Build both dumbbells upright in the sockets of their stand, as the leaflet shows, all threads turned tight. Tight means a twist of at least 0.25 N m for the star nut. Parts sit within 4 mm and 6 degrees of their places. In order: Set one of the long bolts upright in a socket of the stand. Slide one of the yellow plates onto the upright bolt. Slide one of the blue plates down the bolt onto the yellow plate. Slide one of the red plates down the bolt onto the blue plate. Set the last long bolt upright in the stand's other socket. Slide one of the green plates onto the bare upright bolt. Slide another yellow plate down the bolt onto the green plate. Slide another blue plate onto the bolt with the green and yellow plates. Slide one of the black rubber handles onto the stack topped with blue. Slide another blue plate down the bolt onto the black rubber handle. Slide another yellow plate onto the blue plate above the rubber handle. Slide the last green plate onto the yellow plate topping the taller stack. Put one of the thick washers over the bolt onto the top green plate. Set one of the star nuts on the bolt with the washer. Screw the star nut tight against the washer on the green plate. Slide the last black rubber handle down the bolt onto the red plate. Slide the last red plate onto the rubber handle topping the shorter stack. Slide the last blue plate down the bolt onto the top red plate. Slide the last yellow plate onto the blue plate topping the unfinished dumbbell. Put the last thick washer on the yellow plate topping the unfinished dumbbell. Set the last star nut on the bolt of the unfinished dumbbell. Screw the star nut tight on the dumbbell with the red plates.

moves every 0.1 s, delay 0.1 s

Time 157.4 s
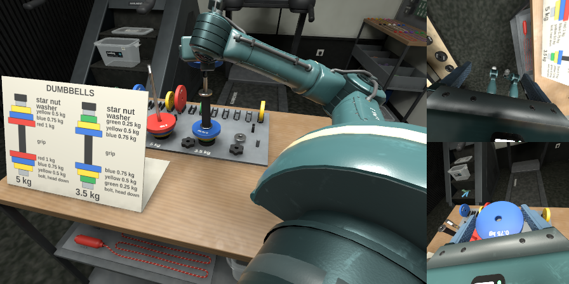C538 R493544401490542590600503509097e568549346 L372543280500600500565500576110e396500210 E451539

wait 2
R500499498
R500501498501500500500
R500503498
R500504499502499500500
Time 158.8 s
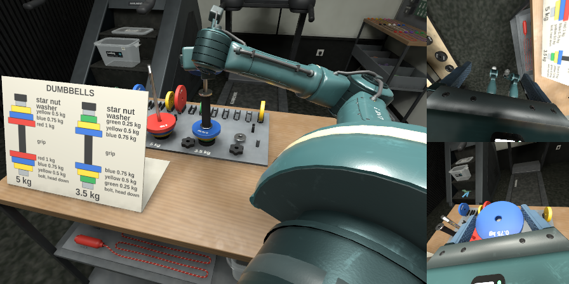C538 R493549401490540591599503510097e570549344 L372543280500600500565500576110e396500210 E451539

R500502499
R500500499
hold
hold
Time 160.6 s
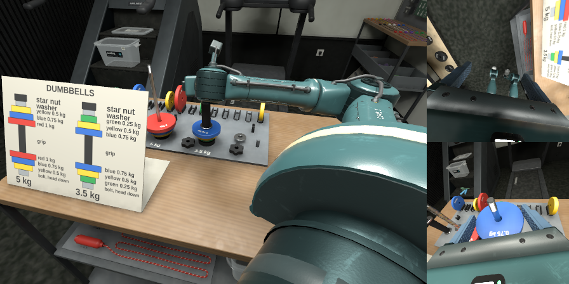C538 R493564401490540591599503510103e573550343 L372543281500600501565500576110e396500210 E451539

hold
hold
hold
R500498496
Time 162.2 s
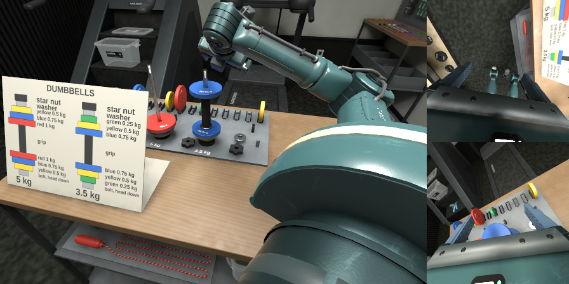C538 R509552408509562578586534463110e570548345 L372543281500600501565500576110e396500210 E451539

R535516532492524519500e504496498
R534521528491523519500
R533526524490523518500
R532528519490523518500
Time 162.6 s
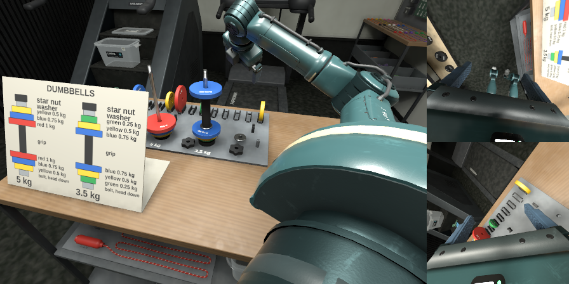C538 R524560421513576564557547433110e571547344 L372543281500600501565500576110e396500210 E451539

R530531515489523518500
R530533512489523519500
R529536509489522519500
R528537506489521518500
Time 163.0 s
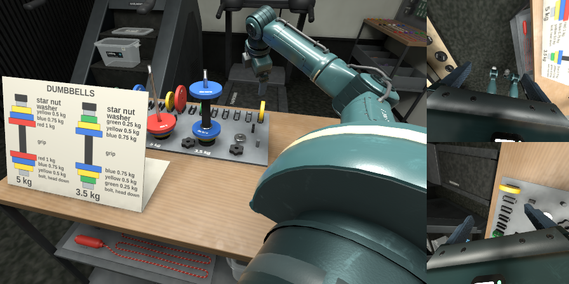C538 R536573427509588546518544412110e572548344 L372543281500600501565500576110e395500210 E451539

R526537504489521518500
R521533502490518515500
R516525501492513511500
R509515500495507507500
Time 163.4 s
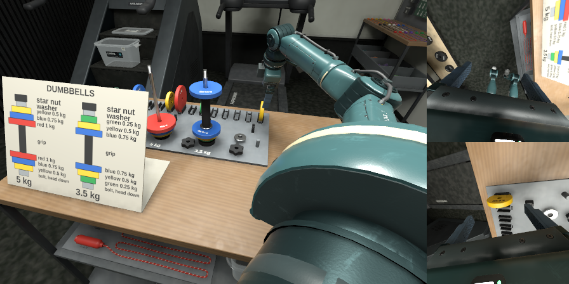C538 R546588429498595530484530406110e573549343 L372543281500600501565500576110e395500210 E451539

R504506500498503503500
hold
hold
hold
hold
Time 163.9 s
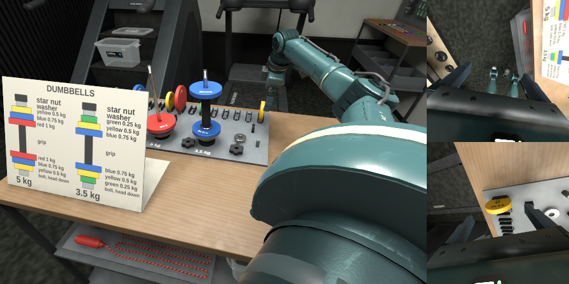C538 R548590429495596528478526406110e572550343 L372543281500600501565500576110e395500210 E451539

hold
hold
R500501500
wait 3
R500507502500500500483
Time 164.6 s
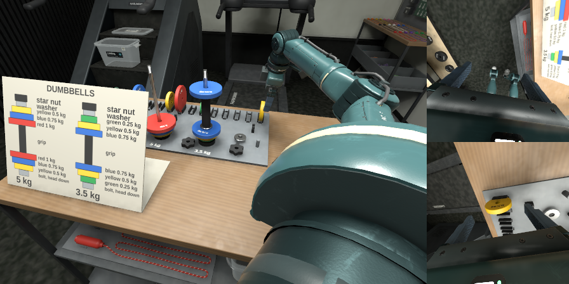C538 R548591429495596528478526406110e573550343 L372543281500600501565500576110e395500210 E451539

R500515505
R499523507500501500500
R500526508
R499528507
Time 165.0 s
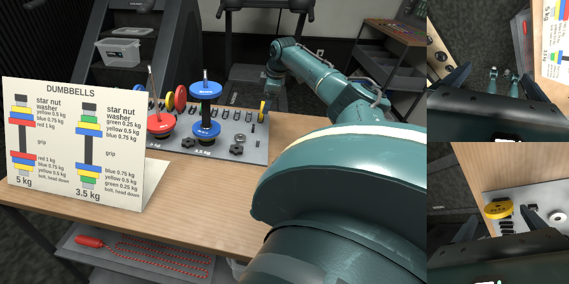C538 R548597431495596528477526406093e571553344 L372543281500600501565500576110e395500210 E451539

R500526507
R500522506
R499517505
R499510503
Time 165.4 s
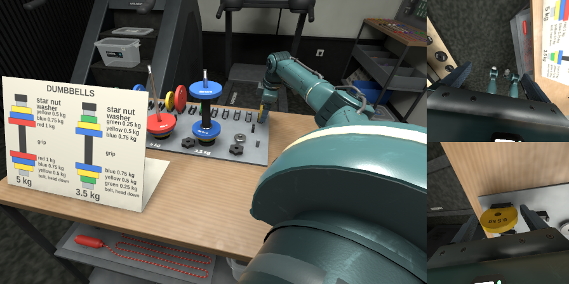C538 R548608434495596527477526406093e566557345 L372543281500600501565500576110e395500210 E451539

hold
hold
hold
R501500500500500500460
R501500500500500500460
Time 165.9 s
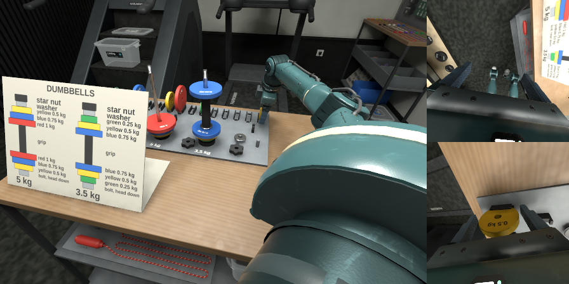C538 R547609434495596528477526406093e565559345 L372543281500600501565500576110e395500210 E451539

R500500500500500500460
R500499500500500500460
R500499501500500500490
R500499501500500500490
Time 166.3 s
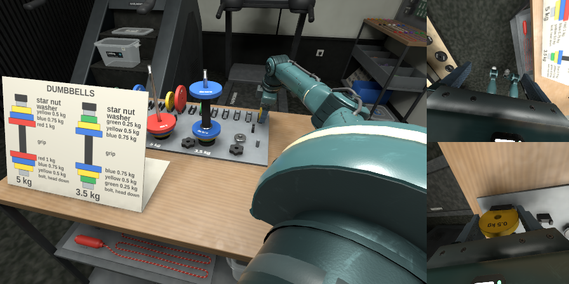C538 R547610434495596528477526406080e565558345 L372543281500600501565500576110e395500210 E451539

R500499500501500500490
hold
R500495500
R500486500
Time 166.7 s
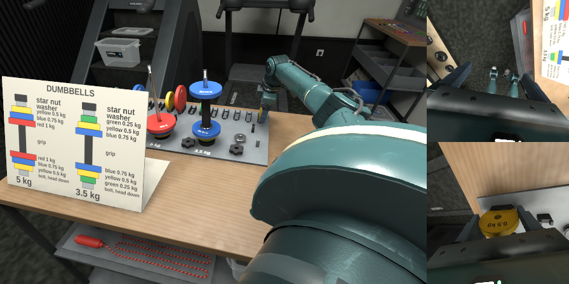C538 R547610434495596528477527406080e565558345 L372543281500600501565500576110e395500210 E451539

R499473500502499497500
R496460499505496492500
R492453497509492485500
R487451496513488480500
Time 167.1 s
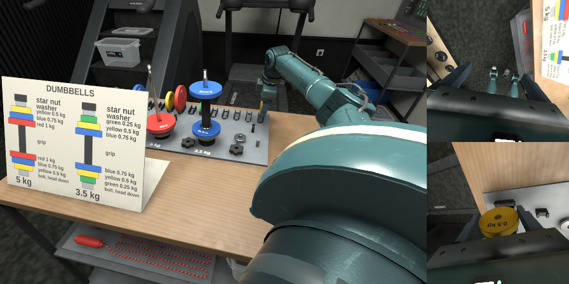C538 R547600434500595531481530407080e567555345 L372543280500600500565500576110e395500210 E451539

R482454493514485477500
R478457492514483477500
R474459491514482478500
R472460489514481478500
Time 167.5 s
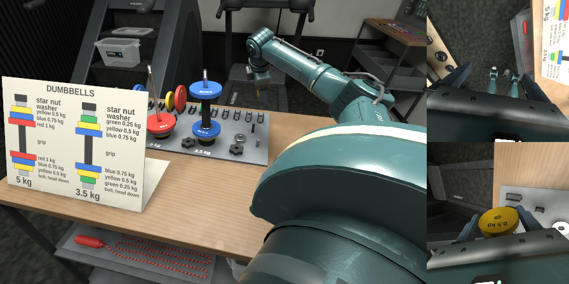C538 R540581432520584551512549414080e572550343 L372543280500600500565500576110e395500210 E451539

R469462488514480479500
R468464487514479479500
R467466485513479479500
R465468483513479479500
